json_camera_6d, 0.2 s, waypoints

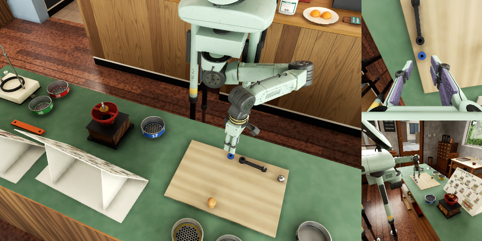R 208 94 1153, 1 68 74, -57 61 -55, 42. Base. Camera 1812, -2 -68 -74
{"arm": {"position": [0.208, 0.094, 1.153], "rotation": [0.819, 0.415, -0.396, -0.574, 0.610, -0.547], "gripper": 0.042}, "base": [0.000, 0.000, 0.000]}

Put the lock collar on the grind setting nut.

{"arm": {"position": [0.208, 0.110, 1.171], "rotation": [0.819, 0.409, -0.403, -0.574, 0.610, -0.546], "gripper": 0.042}, "base": [0.000, 0.000, 0.000]}
